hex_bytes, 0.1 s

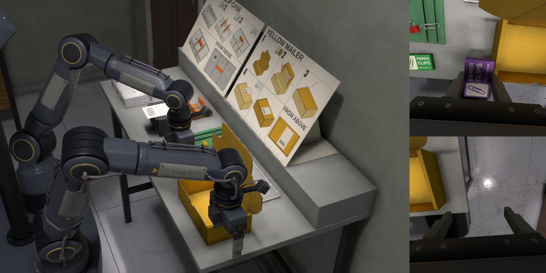R 57 943 884, 0 100 0, 40 0 -92, 99. L -69 959 1220, 0 100 0, 40 0 -92, 47. Base. Camera 1073, 0 58 81, 100 0 0

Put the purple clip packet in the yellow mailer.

80380780480080080019A84392B812800800800AC3800800800
